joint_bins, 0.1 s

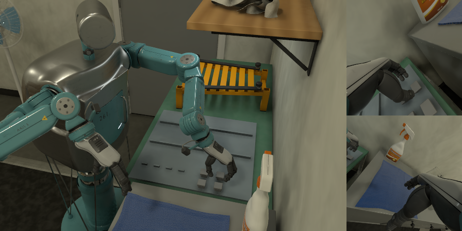R joints 141 85 -100 139 81 -92 63, 401 -340 263, 0 0 -100, 98 -21 0, 96, tips 15 -12 123, 21 106 124, 4 106 125. L joints 103 0 -106 72 59 -72 90, 612 -29 75, -1 0 -100, -99 -15 1, 38, tips 15 -20 124, 24 -73 125, 6 -74 125. Torso joints 237. Base. Camera 792 -781 852, -35 75 -57, 91 42 -1

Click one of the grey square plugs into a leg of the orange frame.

128 128 128 128 128 128 128 255 128 128 128 128 128 128 128 128 128 126 126 127 125 127 129 128 100 128 128 128 128 128 128 128 128 128 128 128 128 128
